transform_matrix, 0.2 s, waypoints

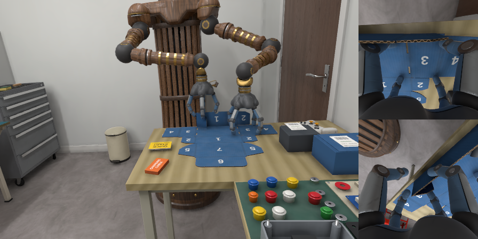R 557 174 75, 0 0 -100, 100 -4 0, 78, tips 0 -48 179, 47 -1 179, 0 49 179, -48 0 179. L 653 379 21, 0 0 -100, -69 72 0, 144, tips 0 82 179, 82 0 179, 0 -82 179, -81 0 179. Base. Camera 1779 181 440, -95 -11 -31, -9 99 -8
right matrix: 0.043 0.999 0.003 0.557 0.999 -0.043 -0.002 0.174 -0.002 0.003 -1.000 0.075; gripper: 0.078; thumb: 0.000 -0.048 0.179; index: 0.047 -0.001 0.179; middle: 0.000 0.049 0.179; ring: -0.048 0.000 0.179
left matrix: -0.724 -0.689 0.005 0.653 -0.689 0.724 -0.002 0.379 -0.002 -0.004 -1.000 0.021; gripper: 0.144; thumb: 0.000 0.082 0.179; index: 0.082 0.000 0.179; middle: 0.000 -0.082 0.179; ring: -0.081 0.000 0.179
base: 0.000 0.000 0.000

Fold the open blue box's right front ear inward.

right matrix: 0.147 0.989 0.002 0.553 0.989 -0.147 -0.003 0.184 -0.003 0.002 -1.000 0.074; gripper: 0.077; thumb: 0.000 -0.049 0.179; index: 0.048 0.000 0.179; middle: 0.001 0.048 0.179
left matrix: -0.725 -0.689 -0.002 0.650 -0.689 0.725 -0.005 0.378 0.005 -0.002 -1.000 0.009; thumb: 0.000 0.081 0.179; index: 0.082 -0.001 0.180; ring: -0.082 -0.001 0.181
